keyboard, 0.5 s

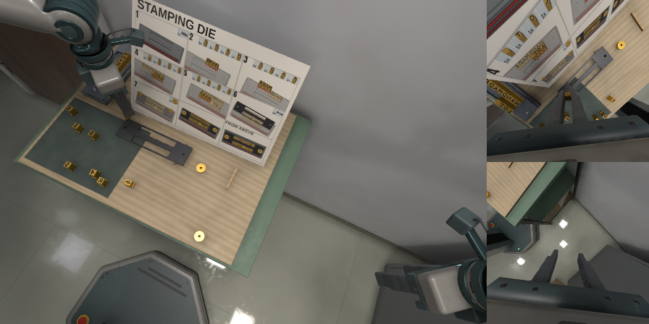R 344 512 -33, -1 100 1, 98 0 18, 50. L -233 609 355, 4 100 -7, 47 -8 -88, 15. Base. Camera 717, 10 94 34, 99 -10 0

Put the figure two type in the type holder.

L> a53 f4 w122 k1 q22 l1 x15
